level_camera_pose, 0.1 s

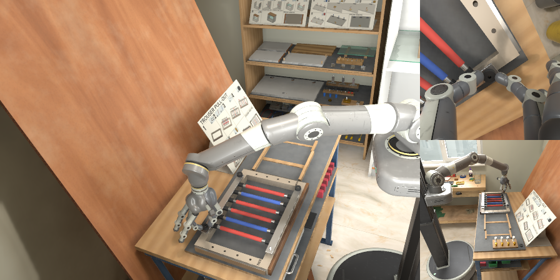R -159 1111 1031, -4 100 -2, -93 -4 -38, 19, tips 0 -23 175, 30 103 172, 0 19 177, -30 104 172. Base. Camera 2060, -7 58 81, 99 12 0
R460778508496600498407496462019t500500500i500500500m500500500r500500500 B500500500

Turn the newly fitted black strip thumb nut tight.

R460778508496600500400496504004t500509497i500494502m500488496r500491504
